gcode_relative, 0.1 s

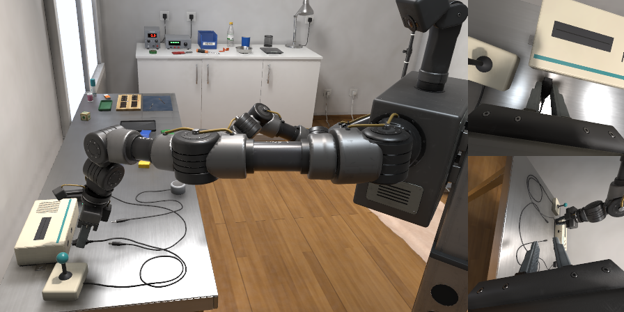R 574 204 140, 15 89 -43, 8 42 90, 28. L 692 553 42, 24 24 -94, 71 -70 0, 19. Camera -88 1066 708, 49 -76 -43, -83 -56 5

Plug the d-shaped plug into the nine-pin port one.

T2 G91 G1 X2.4 Y1.9 Z0.0 A0.0 B0.0 C0.0 S0.5
